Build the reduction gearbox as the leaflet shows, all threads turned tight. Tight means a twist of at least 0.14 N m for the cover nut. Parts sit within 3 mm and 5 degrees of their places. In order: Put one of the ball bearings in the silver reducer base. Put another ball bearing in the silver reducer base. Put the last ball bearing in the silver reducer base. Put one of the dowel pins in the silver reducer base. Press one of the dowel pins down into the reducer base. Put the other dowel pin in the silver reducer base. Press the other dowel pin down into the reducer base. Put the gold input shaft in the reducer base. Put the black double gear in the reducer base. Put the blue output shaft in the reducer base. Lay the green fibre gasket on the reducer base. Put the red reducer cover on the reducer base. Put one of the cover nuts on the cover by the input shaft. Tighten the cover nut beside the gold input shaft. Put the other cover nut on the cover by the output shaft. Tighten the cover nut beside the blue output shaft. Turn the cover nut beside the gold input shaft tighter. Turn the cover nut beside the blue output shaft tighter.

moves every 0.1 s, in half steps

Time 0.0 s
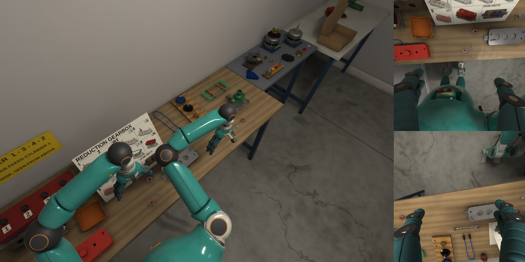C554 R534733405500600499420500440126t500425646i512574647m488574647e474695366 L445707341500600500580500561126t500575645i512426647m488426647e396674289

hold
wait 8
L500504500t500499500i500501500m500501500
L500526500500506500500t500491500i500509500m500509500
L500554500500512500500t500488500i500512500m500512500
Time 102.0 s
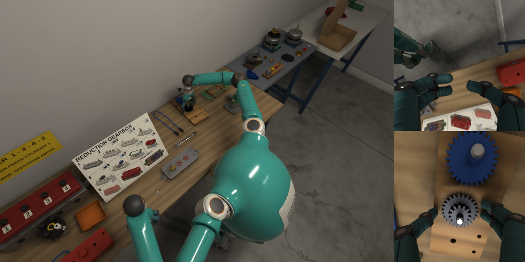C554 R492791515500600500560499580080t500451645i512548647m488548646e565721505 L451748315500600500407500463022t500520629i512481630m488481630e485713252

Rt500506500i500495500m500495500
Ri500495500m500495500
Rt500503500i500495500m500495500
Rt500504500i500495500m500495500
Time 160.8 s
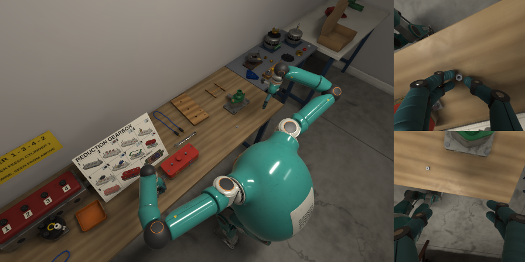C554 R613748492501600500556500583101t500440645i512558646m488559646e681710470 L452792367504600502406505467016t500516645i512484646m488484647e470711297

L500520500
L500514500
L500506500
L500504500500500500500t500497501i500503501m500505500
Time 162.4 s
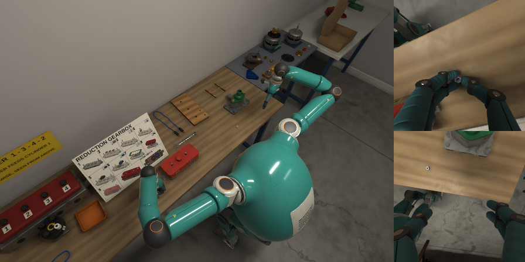C554 R613748492501600500556500583101t500440645i512558646m488559646e681710470 L452794367504600502406504466003t500511645i512490647m488492646e469711298

Rt500510500i500491500m500490500 L502490500
Rt500513500i500488500m500487500 L502476500
Ri500488500m500487500 L502458504500494500500
Rt500506500i500488500m500487500 L504446508500486500500
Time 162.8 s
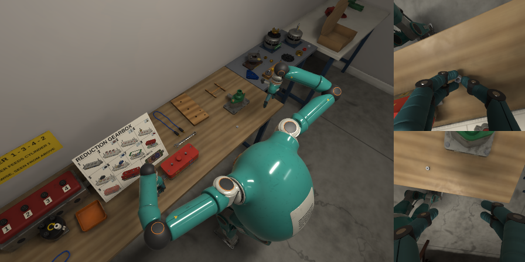C554 R613748492501600500556500583077t500452645i512547646m488546646e681710470 L453787367504600502407505463003t500511645i512490647m488492646e470711297

Rt500503500i500488500m500487500 L512438520500478500500
Rt500504500i500488500m500488500 L519436532498472500500
Rt500507500i500488500m500488500 L523444540498468500500
Rt500508500i500488500m500488500 L525452542500466500500
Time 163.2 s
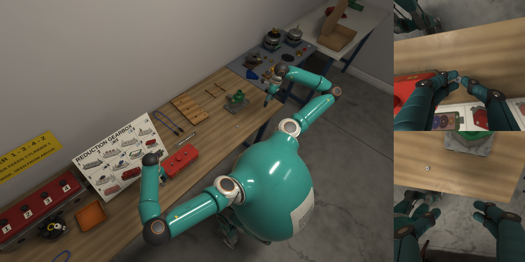C554 R613748492501600500556500583061t500456645i512534647m488533646e681710470 L456776373504600502415504447003t500511645i512490647m488492646e469710299

Rt500512500i500488500m500489500 L527458543500464500500
Rt500512500i500488500m500489500 L529462547500464498500
Rt500512500i500489500m500490500 L533464553500466498500
Rt500512500i500495500m500496500 L533470557500468500500e477486552
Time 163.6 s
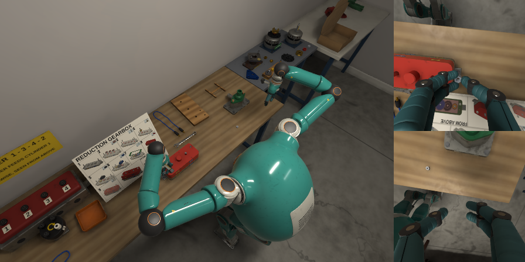C554 R613748492501600500556500583030t500472645i512519647m488519646e681710470 L463766385503600503434505425003t500511645i512490647m488492646e464709307

Rt500512500i500496500m500496500 L529488549500476500500
Rt500501500m500499500 L523508536500484500500
Rt500501499i500495499m500496499 L512524518
Rt500501500i500499500m500501500 L504526506
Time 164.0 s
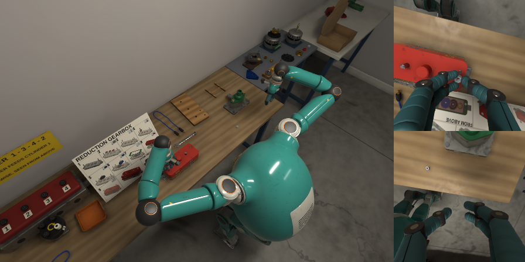C554 R613748492501600500556500583022t500477645i512515646m488516646e681710470 L467768391503600503442504419003t500511645i512490647m488492646e461707315

Rt500505499i500498499m500499500 L500518498
hold
Rt500502500i500501500 L500500500500498500500
Ri500499500
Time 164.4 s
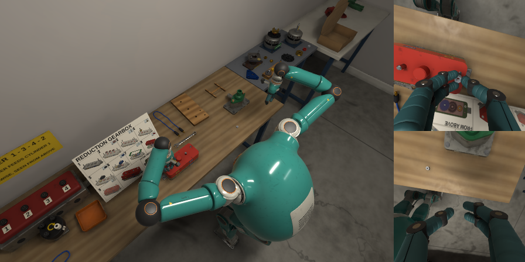C554 R613748492501600500556500583017t500482645i512515646m488516646e681710470 L467770391503600503442504418003t500511645i512490647m488492646e461708315

Rt500501500m500499500
Rt500499500i500501500m500500501 L498502500
Rt500502500i500499500m500498500 L496514500
Rt500500501i500501500m500501500 L494524500
Rt500502500i500499500m500498499 L494524500
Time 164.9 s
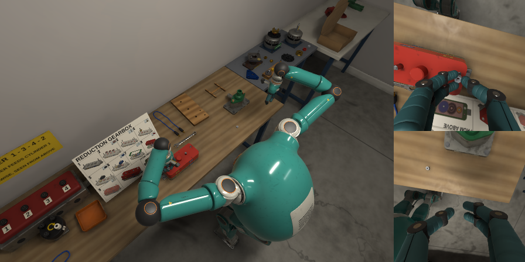C554 R613748492501600500556500583016t500482645i512514646m488515646e681710470 L467773391503600503442504418003t500511645i512490647m488492646e461708315

Rt500501500i500502500m500501500 L498520500502500500500
Ri500501500 L500516500
Ri500501501 L500514500
hold
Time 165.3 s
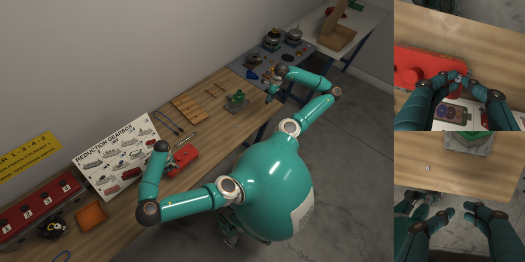C554 R613748492501600500556500583016t500483645i512516646m488516646e681710470 L466776391503600504442505419003t500511645i512490647m488492646e460709315

Lm500500501
hold
hold
L498500502496548504500t500494497i500505498m500503498
L498500504494596508500t500492496i500506497m500505497
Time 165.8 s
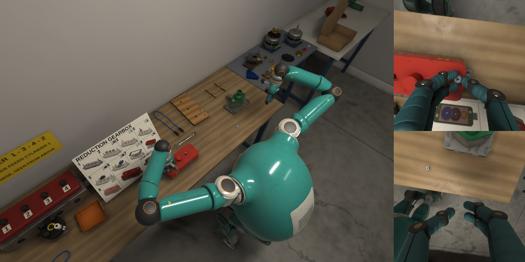C554 R613748492501600500556500583016t500483645i512516647m488516646e681710470 L466776391501600502425502434002t500511645i512490646m488493647e460709315

L498500504496616506500i500507497
L498500504500616502500t500492497m500504499
L498498504500616500500i500507497e500494506
L498498502500616500500
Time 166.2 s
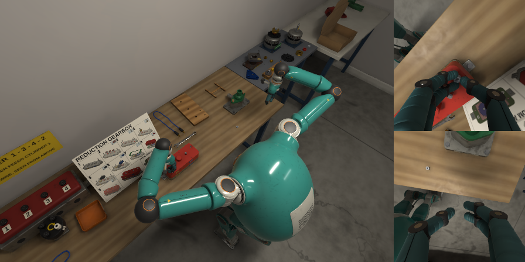C554 R613748492501600500556500583016t500483645i512516647m488516646e681710470 L466776392500600500401500513001t500509645i512490646m488493647e459709318

L500500502502618500500i500508497m500505498
L500500502502618500500
L500500502500618500500
L500500500500616500500
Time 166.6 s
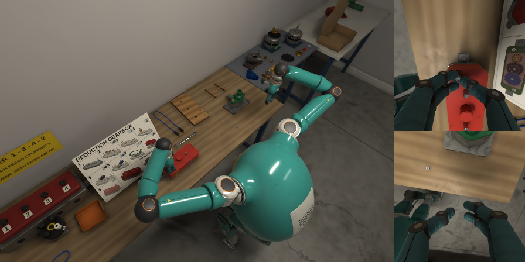C554 R613748492501600500556500583016t500483645i512516647m488516646e681710470 L467776392500600500446500584001t500509645i512490646m488493647e459710318

L500500500500616500500
L500500498502616500500e502496500
L498500498502618500500
L498500498502618502500
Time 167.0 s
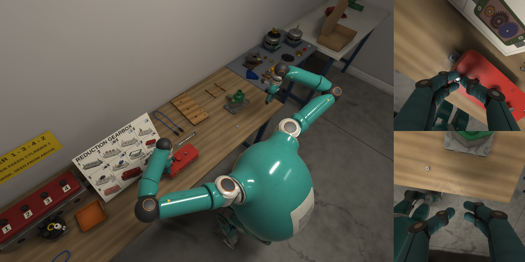C554 R613748492501600500556500583016t500483645i512516647m488516646e681710470 L467776392501600500518499598001t500510645i512491646m488493647e459710318

L498500498500616502500
L498500498500616500500
L496500500500616500500
L496500500502618500500e502496498
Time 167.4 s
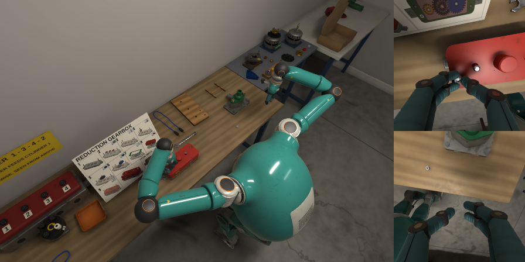C554 R613748492501600500556500583016t500483645i512516647m488516646e681710470 L468776392500600500586500552001t500510645i512492646m488494646e459711318

L496500500502618500500i500505498
L496500500502618500500
L496500500502616500500
L496500500502616500500
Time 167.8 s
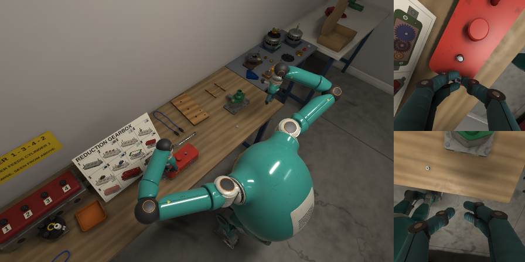C554 R613748492501600500556500583016t500483645i512516647m488516646e681710470 L468777391501600500591499459001t500511645i512492646m488494646e459711317

L496500500502618502500
L494500502502618502500e502494500
L494500502500618500500
L496500502500610500500
